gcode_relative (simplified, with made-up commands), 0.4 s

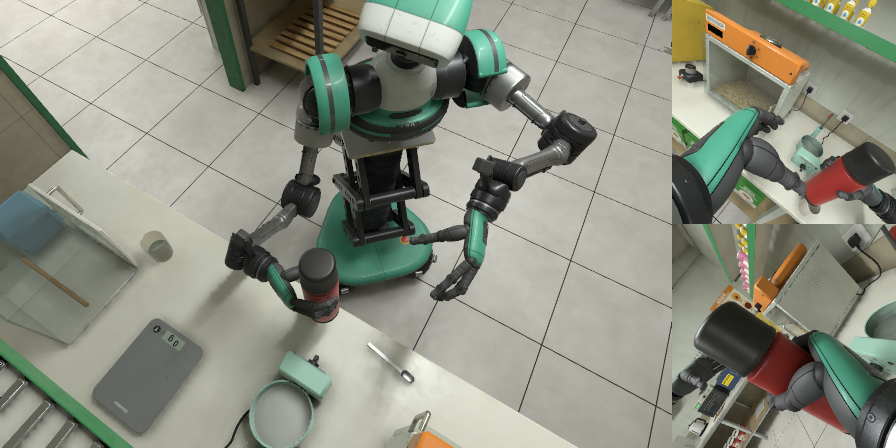R 530 -307 246, 15 99 0, 99 -15 -1, 53, tips 15 8 124, 21 76 124, 4 74 125, -12 78 122, -28 89 108. L 568 -132 340, 2 -86 -52, -100 -3 0, 96, tips 15 9 124, 21 -103 125, 4 -103 125, -13 -104 122, -28 -102 103. Camera 816 -366 1022, -48 12 -87, 24 97 0

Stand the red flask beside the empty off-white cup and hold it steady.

T1 G91 G1 X27.2 Y42.5 Z-28.0 A0.4 B0.2 C11.0 S37.5
T2 G91 G1 X4.8 Y-23.6 Z-14.2 A0.0 B0.2 C-3.7 S96.0
